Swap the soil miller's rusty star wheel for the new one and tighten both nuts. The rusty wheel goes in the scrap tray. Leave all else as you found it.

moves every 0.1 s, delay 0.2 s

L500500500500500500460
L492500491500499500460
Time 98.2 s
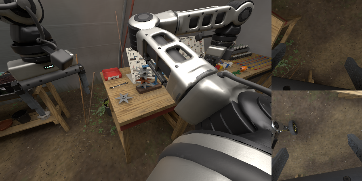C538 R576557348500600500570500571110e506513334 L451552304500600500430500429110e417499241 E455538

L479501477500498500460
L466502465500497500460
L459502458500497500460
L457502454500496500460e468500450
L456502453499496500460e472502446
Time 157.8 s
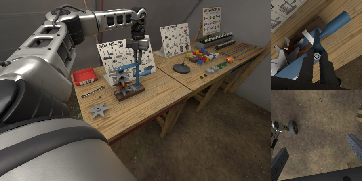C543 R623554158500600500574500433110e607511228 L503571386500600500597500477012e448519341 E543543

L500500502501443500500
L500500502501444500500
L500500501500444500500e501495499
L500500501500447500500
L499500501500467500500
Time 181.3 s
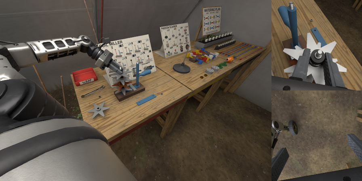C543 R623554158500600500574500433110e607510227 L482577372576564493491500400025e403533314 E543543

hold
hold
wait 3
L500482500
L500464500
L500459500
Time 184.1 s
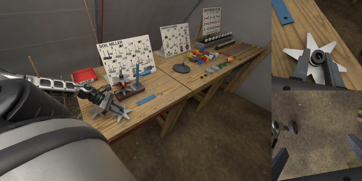C543 R623554158500600500574500433110e607511227 L483618334576564493491500400025e395540302 E542543

Le500500500
hold
L500500500500500500517
hold
hold
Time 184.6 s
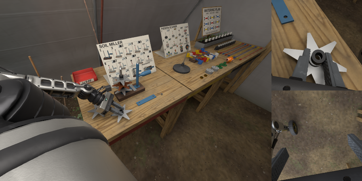C543 R623555158500600500574500433110e607511227 L483619335576564493491501400025e396540303 E542543

hold
L498498500
L489488501e494494489
L479476503e489491478
L476466509e489490476
L478458517e492492480
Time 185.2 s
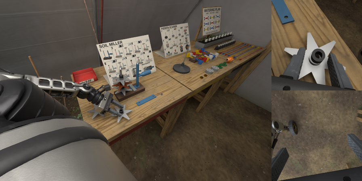C543 R623555158500600500574500433110e607511227 L480616335576564493491501400042e394539300 E542543

L480452524
L483450529
L490454535
L498461541
L509473548
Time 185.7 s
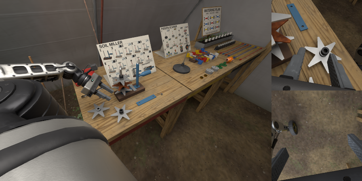C543 R623555158500600500574500433110e607511228 L468590347576565494491501400042e391533293 E542543

L519486550
L523499539
L523509525
L521516512
L518517503
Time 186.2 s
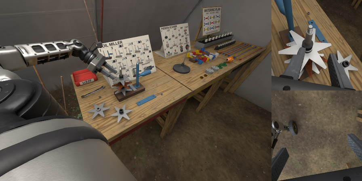C543 R623555158500600500574500433110e607511227 L474581369576564492490500400042e399532310 E542543

L511511500
L504504500500500500460
L500500500500500500460
L499500500500500500470
hold
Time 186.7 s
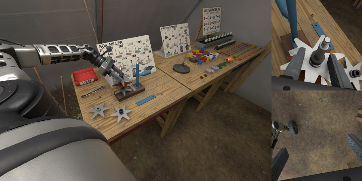C543 R623555158500600500574500433110e607511227 L482587372576564493490500400031e404532316 E542543

hold
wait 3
L500483500
L500465500
L500455500
L500452501
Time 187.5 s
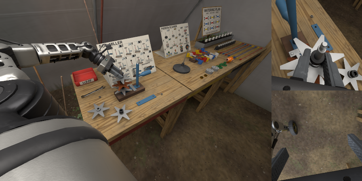C543 R623555158500600500574500433110e607511227 L482582372576565493490500400024e404532316 E542543

L500456500
L503463500500499500500e500502499
L513477498500494499500e501502500
L526491496500489499500e499501498
L540501494500483500500e501499500
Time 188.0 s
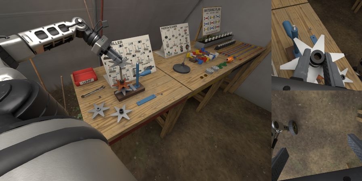C543 R623554158500600500574500433110e607510227 L484559372576564496494500400024e403532314 E543543

L551505492500478500500e505498506
L551505492500478500500e510497512
L547504492500480500500
L545505493500480499500
L545507494500480499500
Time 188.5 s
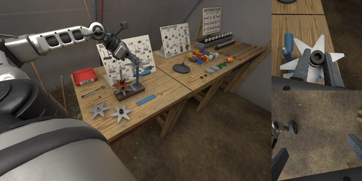C543 R623555158500600500574500433110e607511227 L506561368573565521528500404024e405531317 E542543

L545508495500481499500
L547513500500480499500
L549520507500478500500e562501535
L546528516500480500500e565503528
L540535524501484500500
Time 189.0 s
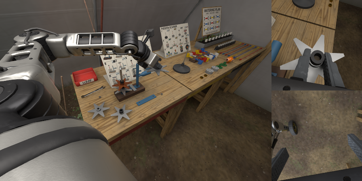C543 R623555158500600500574500433110e607511227 L532567367560564547562500421024e424531333 E543543

L529541532500488500500
L521543537500492500500
L516544540500495500500
L513545540500497500500e528518500
L511544539500497500500e529518498
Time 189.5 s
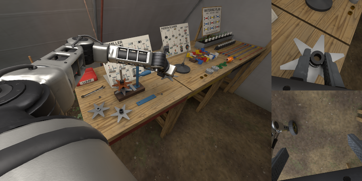C543 R623554158500600500574500433110e607511227 L550587383547564560579500438024e452537342 E543543

L510541537501497500500e531519496
L506539526e527519495
L502536514
L499529506500499501500
L498522502
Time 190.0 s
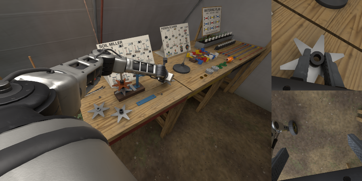C543 R623555158500600500574500433110e607511227 L556611400545564562581500441024e468548341 E542543

L498513501
L499504500
hold
hold
hold
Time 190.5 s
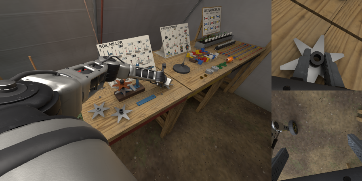C543 R623555158500600500574500433110e607511227 L556619401544564562581500442024e473553339 E543543

hold
hold
L499500500
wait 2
L500501500500500499518
hold
L500501500500500500500
hold
L500499499
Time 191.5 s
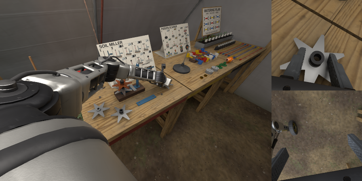C543 R623555158500600500574500433110e607511227 L556619402545564562581500442042e472553339 E542543

L494489492
L487477483
L482467476500502500500
L480462471500505500500e459478505
L478457468500507500500e456474502
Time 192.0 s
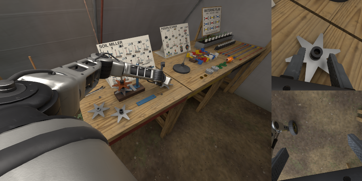C543 R623555158500600500574500433110e607511227 L552612396545564562581500442042e466551340 E542543

L476454466499509500500e455474498
L472453467499511501500e452475493
L467454469500513501500e448476487
L460459475500516500500
L452466482499518500500
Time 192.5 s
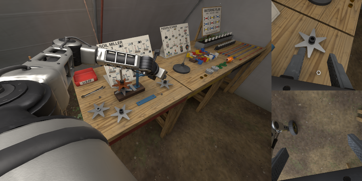C543 R623555158500600500574500433110e607511227 L538587379554564554570500429042e441537340 E543543

L450475490499518500500
L453482496500517500500
L454485499500517500500
L453486500500517500500
L453487501500517500500
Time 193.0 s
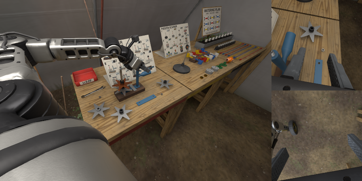C543 R623555158500600500574500433110e607511227 L512572372568565535545501411042e412531324 E543543

L449488502499518500500
L444487502499520500500e488506482
L449496501500519499500e493507489
L460511501500517499500
L474531502500514500500
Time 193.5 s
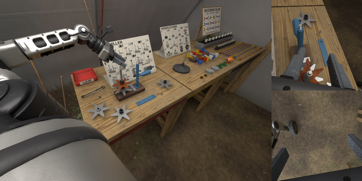C543 R623555158500600500574500433110e607511227 L484565372576565509512500401042e400533310 E542543

L488549502500510500500
L500550501500506500500
L507540500500504501500
L512530499
L516524499
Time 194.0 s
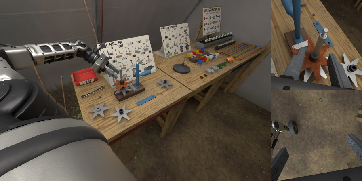C543 R623554158500600500574500433110e607511227 L476585372577564494492500400042e401533312 E543543

L513516499500500500500
L506507499500500500460
L500501500500500500460
L499500500500500500470
hold
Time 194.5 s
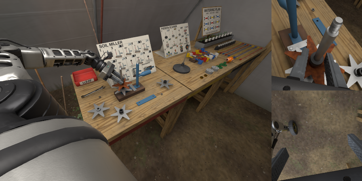C543 R623555158500600500574500433110e607511227 L482594372576564492490500400022e406533318 E542543

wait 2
L500483501
L500465501
L499455500
L499452501
L500453501
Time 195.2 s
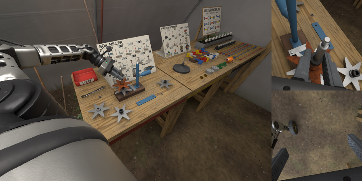C543 R623555158500600500574500433110e607511228 L482585372576565493490500400022e404533316 E543543

L499456500e500503497
L493468496500501500500
L488484490500503500500
L482502485500503499500
L478517481500503499500
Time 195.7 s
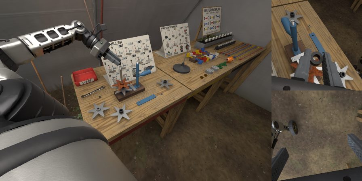C543 R623554158500600500574500433110e607511227 L479563371576565492489500401022e402533313 E542543

L475532476500503500500
L473542473500503501500e485508471
L472546472499503500500e487508472
L472546471499503500500e489506473
L471546471500503500500e491506475
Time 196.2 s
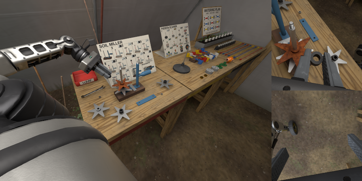C543 R623554158500600500574500433110e607511227 L466578358576564488484501401022e395536301 E542543

L472545472e493507477
L474543474500502501500e495507481
L478540478500502501500e498508489
L486533486500502501500
L493525494
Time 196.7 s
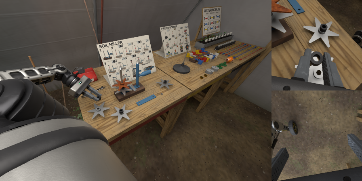C543 R623555158500600500574500433110e607511227 L451603343575564485480500402022e390540288 E543543

L498514498
hold
L500500500
hold
L500501500
L501504500
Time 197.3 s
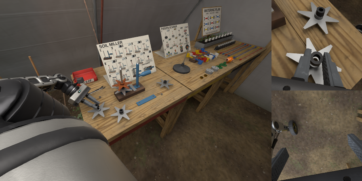C543 R623555158500600500574500433110e607511227 L448612340575565484478500402022e390543288 E542543

L502508499
L502509499
L500507500
L500504500
hold
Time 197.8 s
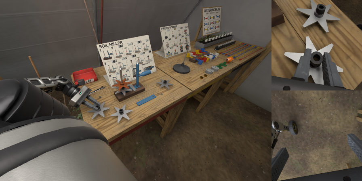C543 R623555158500600500574500433110e607511227 L449615339575565484478500402022e391543289 E542543

L500500500
hold
L500500500500500500521
hold
hold
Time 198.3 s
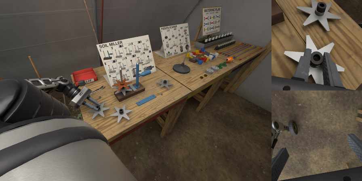C543 R623555158500600500574500433110e607511227 L449616340575565484478500402036e391544289 E542543

hold
L498498501
L489488503
L481479505
L487476510
L500477516
